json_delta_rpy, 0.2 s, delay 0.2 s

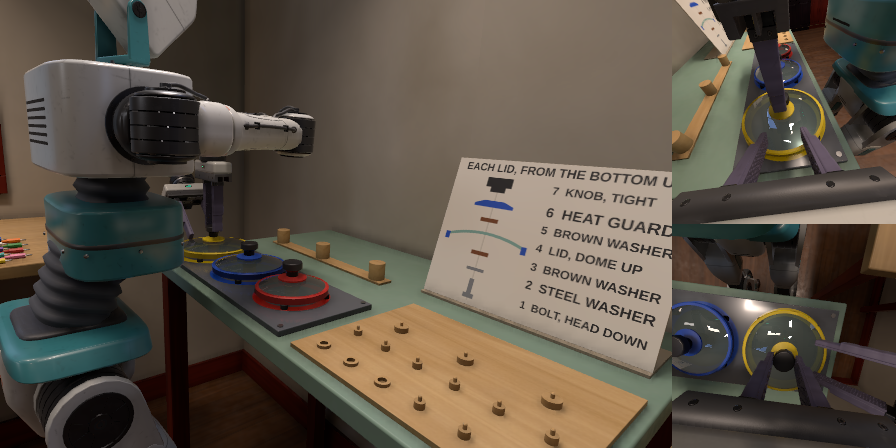R 317 151 77, 0 -1 -100, 8 100 -1, 38. L 322 223 45, -5 -77 -64, -100 6 0, 60. Base. Camera -190 -850 308, 67 71 -19, 73 -68 4

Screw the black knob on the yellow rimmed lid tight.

{"right": {"rotation": {"roll": 0.2, "pitch": 0.0, "yaw": -23.4}, "grip": 0.22}}
